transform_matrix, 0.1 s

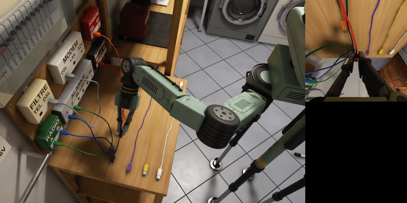R 711 216 109, 3 58 -82, -100 4 -1, 12. Base. Camera 540 638 873, 9 -60 -79, -97 -22 6
matrix: -0.030 -0.999 0.030 0.711 -0.816 0.042 0.577 0.216 -0.577 -0.007 -0.816 0.109; gripper: 0.012
base: 0.000 0.000 0.000

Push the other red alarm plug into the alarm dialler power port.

matrix: -0.258 -0.949 0.183 0.728 -0.779 0.316 0.541 0.180 -0.571 -0.003 -0.821 0.129; gripper: 0.000
